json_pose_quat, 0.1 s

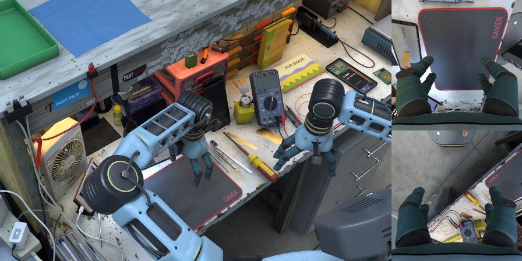R 409 46 195, 0 0 -100, 0 100 0, 112, tips 19 -66 131, 19 66 131, -19 66 131, -19 -66 131. L 443 325 87, -2 0 -100, -72 -70 1, 85, tips 19 51 131, 19 -50 132, -19 -50 132, -19 50 132. Camera -345 278 1158, 65 3 -76, 10 -99 4
{"right": {"position": [0.409, 0.046, 0.195], "rotation": [0.000, 0.000, -1.000, 0.001], "gripper": 0.112, "thumb": [0.019, -0.066, 0.131], "index": [0.019, 0.066, 0.131], "middle": [-0.019, 0.066, 0.131], "ring": [-0.019, -0.066, 0.131]}, "left": {"position": [0.443, 0.325, 0.087], "rotation": [0.002, 0.921, -0.390, -0.008], "gripper": 0.085, "thumb": [0.019, 0.051, 0.131], "index": [0.019, -0.050, 0.132], "middle": [-0.019, -0.050, 0.132], "ring": [-0.019, 0.050, 0.132]}}

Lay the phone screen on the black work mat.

{"left": {"position": [0.494, 0.344, 0.064], "rotation": [0.001, 0.894, -0.448, 0.000], "gripper": 0.089, "thumb": [0.019, 0.053, 0.131], "index": [0.019, -0.053, 0.131], "middle": [-0.019, -0.053, 0.131], "ring": [-0.019, 0.053, 0.131]}}
